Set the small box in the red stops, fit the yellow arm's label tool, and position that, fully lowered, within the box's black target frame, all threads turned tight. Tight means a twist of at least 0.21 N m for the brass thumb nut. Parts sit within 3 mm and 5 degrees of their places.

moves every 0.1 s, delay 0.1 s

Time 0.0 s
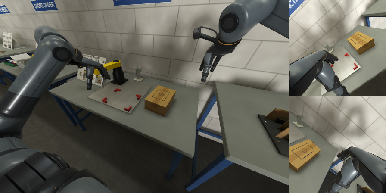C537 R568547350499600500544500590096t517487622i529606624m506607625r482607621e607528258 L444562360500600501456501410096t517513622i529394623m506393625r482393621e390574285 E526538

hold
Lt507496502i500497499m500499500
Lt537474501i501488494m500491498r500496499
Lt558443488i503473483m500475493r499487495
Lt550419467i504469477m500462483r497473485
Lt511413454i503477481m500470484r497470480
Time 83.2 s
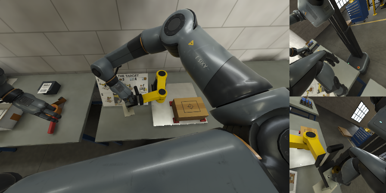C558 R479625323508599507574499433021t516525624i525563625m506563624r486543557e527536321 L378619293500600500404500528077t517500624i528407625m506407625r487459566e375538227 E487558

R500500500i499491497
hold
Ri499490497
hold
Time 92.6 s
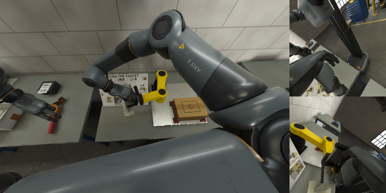C558 R479625323512599503598488481029t517524624i526569625m506570625r487540566e519536317 L379619293500600500404500528077t517500624i528407625m506407625r487459566e375538227 E487558

R500500499500501501500t500506500i499494500m500494500
R500500499501504501500
R500500500501508500500i500499500m500494500
R499500500501515500500t500500499i500500499m500494499
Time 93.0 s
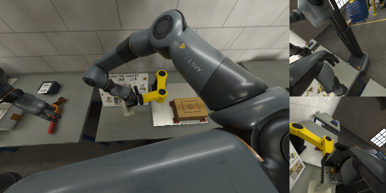C558 R479625323512599504597489477023t516527624i525567626m506565625r487540566e520536317 L379619293500600500404500528077t517500624i528407625m506407625r487459566e375538227 E487558

R499501500504531502500t501505499i500494499m500497499
R501501501506547502500t502513497i499489498m500495498r500500498e519510510
R501500502506555502500t503520494i499486496m500492496r500500497
R502500502506556503500t503524493i499486496m500490496
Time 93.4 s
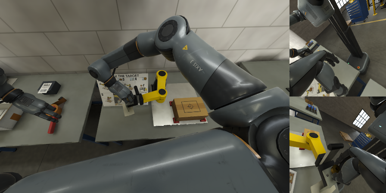C558 R478626323512599504572494431020t516528624i525566625m506563625r487540565e524539320 L379619293500600500404500528077t517500624i528407625m506407625r487459566e376538227 E487558

R502500501507556503500m500491496r500500497
R502500501507557503500r500500497
R503500501507557503500t506523492e550489507
R503500500506556503500r500500497
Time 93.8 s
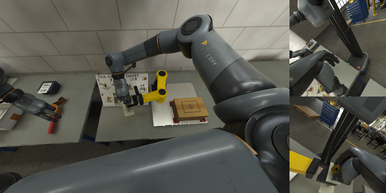C558 R478625323512599504498504400019t514528624i525565625m506562624r487540562e541540325 L379619293500600500404500528077t517500624i528407625m506407625r487459566e376538227 E487558

R503500500506553502500
R503500500506548502500
R502500500504530502500t505524492m500493497r500501498
hold
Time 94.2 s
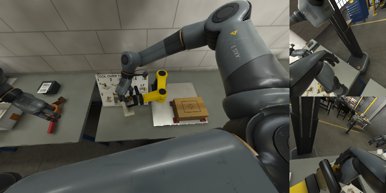C558 R479625323512599503432511428019t515528624i525565625m506562624r487540559e559533325 L379618293500600500404500528077t517500624i528407625m506407625r487459566e375537227 E487558

hold
R501500500501500500500r500501499
hold
hold
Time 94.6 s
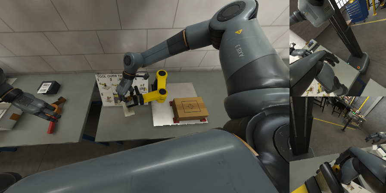C558 R479625323512599503429510430019t515528624i525565625m506561624r487542557e562532324 L379619293500600500404500528077t517500624i528407625m506407625r487459566e376537227 E487558

R501500500501499500500t504518494i499490497m500495498
R500500500500497499500t501506498i500497499m500498499
R500500500499492499500t500499500i500501500m500501500
R501499500499484499500t500499500i500501500
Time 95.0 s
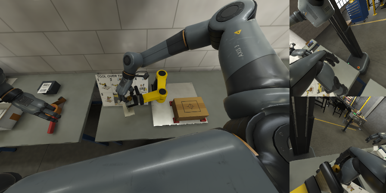C558 R479625323512599503431510428020t516527624i525566625m506562624r487542557e562533325 L379618293500600500404500528077t517500624i528407625m506407625r487459566e375537227 E487558

R500500500497468498500t500498500i500501500m500502500
R500501500495453498500t500498500i500502500m500503500
R499501500494445497500t500496500i500503500m500505500r500499502
R499500500493444497500t501498500i500502499m500506500r500499505e449509495
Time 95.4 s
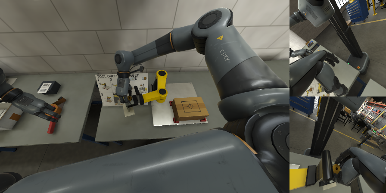C558 R479625323511599504478506403026t516525624i526570625m506565624r487542557e552537326 L379618293500600500404500528077t517500624i528407625m506407625r487459566e375537227 E487558

R499499500493444497500m500505501r500499505
R499499499494444497500t501501500i500499500m500502501r500499506
R500500499494444497500r500499505
R500499499494445497500m500499500
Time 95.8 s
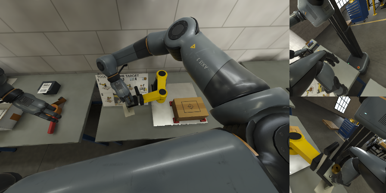C558 R479625323511599503558496418031t516523624i526571625m506570625r487540564e532541322 L379619293500600500404500528077t517500624i528407625m506407625r487459566e375538227 E487558

R499500499495447498500r500500502e474486487
R499500499495452498500
R500500500497470499500i500498499
R500500500499489499500
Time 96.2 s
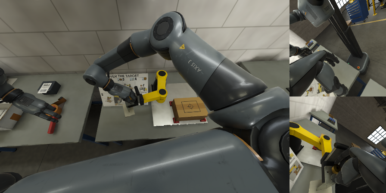C558 R478626323512599503597489478030t517524624i526571625m506570625r487540566e520537318 L379619293500600500404500528077t517500624i528407625m506407625r487459566e375538227 E487558

R500500501501498500500i500498499
hold
Ri500498500
Rt500503500i500501500
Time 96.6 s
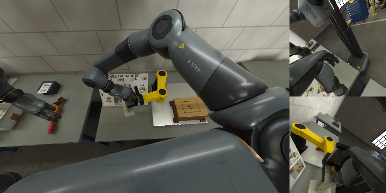C558 R478626323512599504598489482030t517524624i526570624m506570625r487540567e519535316 L379619293500600500404500528077t517500624i528407625m506407625r487459566e375538227 E487558

R501500499500502500500t500505500
R503500499500505500500t500505500i500501500
R503500500501509500500t500505500
R501500500502515501500t500502499m500499499
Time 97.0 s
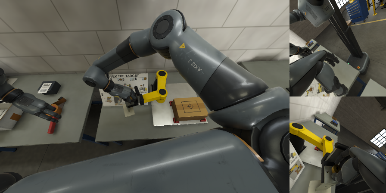C558 R479625323512599503597489477027t516527624i526571624m506570625r487540567e520536317 L379619293500600500404500528077t517500624i528407625m506407625r487459566e376538227 E487558

R501500500504531502500t501509498i500497500m500496499r500500499
R501501500505546502500t502516495i499493499m500492498r500500497
R502501501506554502500t502519494i499491498m500492497e528509512
R502500501507556502500t503519494i499491498m500493498r500500497
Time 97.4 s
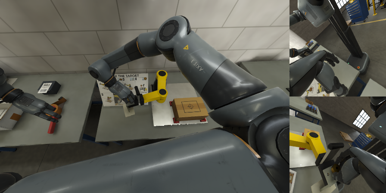C558 R479626323512599504573494432020t515531623i526570625m506565623r487540565e525539320 L379619293500600500404500528077t517500624i528407625m506407625r487459566e376538227 E487558

R502500501507557503500i499490498m500494498r500500497
R502500501506557503500t505519494i499489498m500493498r500500497
R502500500506556503500m500492498r500500497e549491507
R501500500507556503500t505520493m500493498r500500497
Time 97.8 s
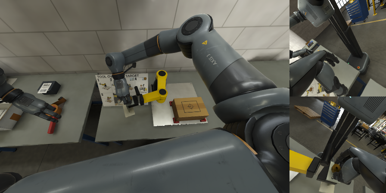C558 R479625323512599504499504400019t515531623i525569624m506564623r487540561e541540325 L379619293500600500404500528077t517500624i528407625m506407625r487459566e375538227 E487558

R501500500507554503500
R501500499506549503500r500501498
R501499499503531502500
R500499499501512501500
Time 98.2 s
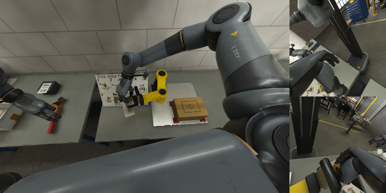C558 R479625323512599503432511428018t516531623i525568624m506563623r487541558e560534325 L378619293500600500404500528077t517500624i528407625m506407625r487459566e375538227 E487558

Ri499490497r500501499
Rt504519494i499491498m500496499
Rt503516495i499493498
R499499499501499500500t501505499i500498500m500499500
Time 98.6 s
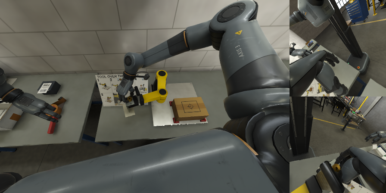C558 R479626323512599503428511431019t516530623i525568624m506563623r487542557e563533324 L379619293500600500404500528077t517500624i528407625m506407625r487459566e375538227 E487558

R499500499501497500500t500499500i500501500m500501500r500499501
R499500499500491500500t500499500i500501500
R499500499498484499500t500499500i500502500m500502500
R499500499496468498500t500499499i500503500m500503500
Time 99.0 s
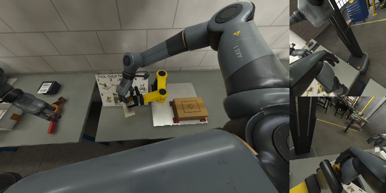C558 R479625323512599504435510425023t516528624i526570624m506564623r487541558e561534325 L379619293500600500404500528077t517500624i528407625m506407625r487459566e375538227 E487558

R500500500494453498500t500499499
R499500500494445498500i500501500m500501500e450510499
R499500499494443497500i500498500
R499499499494443497500i500497500
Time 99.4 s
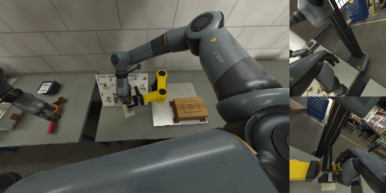C558 R479625323511599504498504400026t516526623i526572625m506567623r487541558e547538325 L379618293500600500404500528077t517500624i528407625m506407625r487459566e375537227 E487558

R500499499494444497500
R501499499494444497500i500497500
R501500500494444497500
R500500501494445497500i500498500
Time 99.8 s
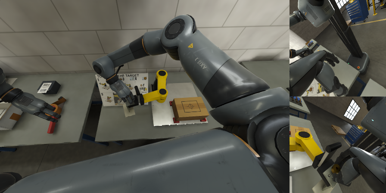C558 R479625323511599503572494431025t516527623i526570625m506567623r487541558e529539322 L379618293500600500404500528077t517500624i528407625m506407625r487459566e375537227 E487558

R500500501495449497500
R500499500497468498500
Ri500498499
hold
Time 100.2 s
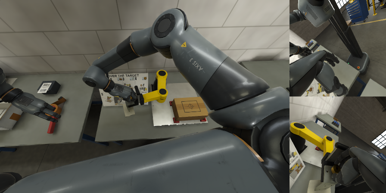C558 R479625323512599503598489483025t516526623i526569625m506567623r487541558e521535318 L379618293500600500404500528077t517500624i528407625m506407625r487459566e376537227 E487558

hold
R501500501501502500500t501501501i500499500m500499501r500499509
R501500500501504500500t501503501i500501500m500497501e500498500
R501501500501509500500t501499501m500501501
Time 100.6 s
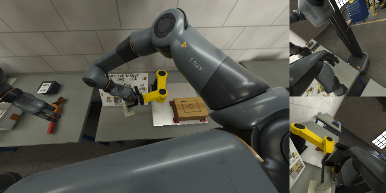C558 R479625323512599504598489481025t516526623i525568624m506567624r487540563e520535317 L379618293500600500404500528077t517500624i528407625m506407625r487459566e375537227 E487558

R501501500502515500500t501507498i500498500m500498499r500501501
R501501501504531501500t502514496i499493499m500495497r500500497
R501500501505547502500t502519494i499491498m500493497
R501500501506555503500t503519494i499491498m500492497r500500497
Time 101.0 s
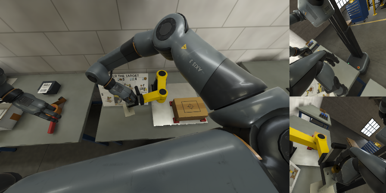C558 R479626323512599504585491449022t516528623i525568624m506566624r487540565e523538319 L379619293500600500404500528077t517500624i528407625m506407625r487459566e376538227 E487558

R501500501507556503500t503519494r500500497
R501500500507556503500t504520494i499489497m500491497r500500497e541499512
R501500500507557503500r500500497
R501500500507557503500r500500497
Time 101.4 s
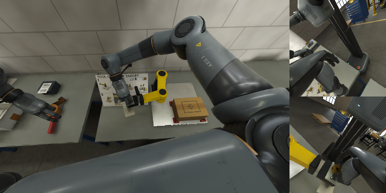C558 R479626323512599504521501402021t515528623i525567624m506564623r487540561e536541324 L379619293500600500404500528077t517500624i528407625m506407625r487459566e375538227 E487558

R500500500506556503500
R500500501506555503500t504522493i499491498m500494499r500501498e547484499
R500499500506550503500
R500499500504531502500
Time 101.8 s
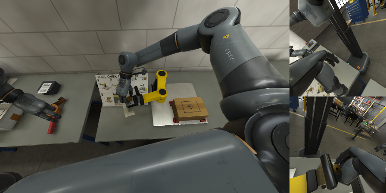C558 R479626323513599503443510419021t516528623i525567624m506563623r487541558e556536325 L378619293500600500404500528077t517500624i528407625m506407625r487459566e375538227 E487558

R500499499502512501500r500501499
hold
Rt504520494i499491498m500496499r500501499
Rt503516496i499493499
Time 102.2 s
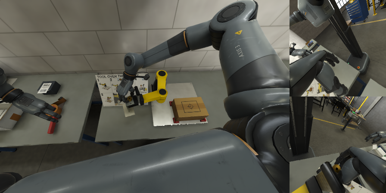C558 R479626323512599503428510431021t516528623i525567624m506563623r487542557e563533324 L379619293500600500404500528077t517500624i528407625m506407625r487459566e375538227 E487558

R499500500501499500500t501506499i500498500m500499500
R499500500500497500500t499500500i500501500m500501500r500499501
R500500500499492499500t500499500m500502500
R500500500499484499500t500499500i500502500m500502500
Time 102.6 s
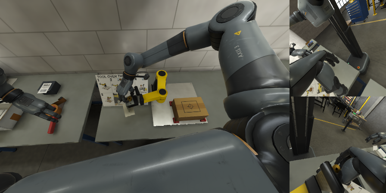C558 R479626323511599503431510428023t516526624i525568624m506564624r487542557e562533325 L378619293500600500404500528077t517500624i528407625m506407625r487459566e375538227 E487558

R500501499497468498500t500498500i500502500m500502500
R500500499495453497500m500502500
R499500499493445497500
R499500499493444497500t500499500i500499500r500500501
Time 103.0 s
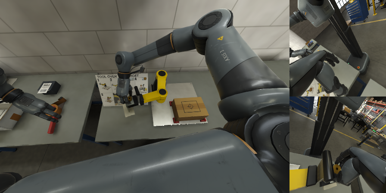C558 R479626323512599504477506403028t516524624i526570624m506567624r487541557e552538326 L378619293500600500404500528077t517500624i528407625m506407625r487459566e375538227 E487558

R500499499494444497500i500498500m500501501r500500503
R500499499494443497500
R501499499494443497500t501500500m500501500r500499505e458496487
R501499500494444497500m500501500
